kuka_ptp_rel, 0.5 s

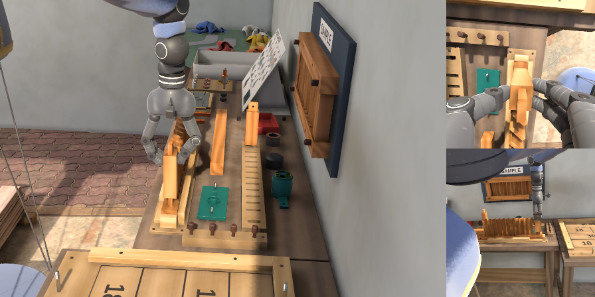R joints 108 46 -125 104 -66 7 -36, 745 -340 164, -1 1 -100, -100 -4 1, 26, tips 0 -24 176, 15 24 178, -15 24 178. Torso joints 823. Base. Camera 909 -1468 698, -3 91 -41, 100 5 4

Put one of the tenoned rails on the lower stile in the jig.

PTP_REL {A1 -2.23, A2 -0.18, A3 -0.15, A4 -0.78, A5 1.39, A6 -1.52, A7 -0.42}
GRIP(11.6)
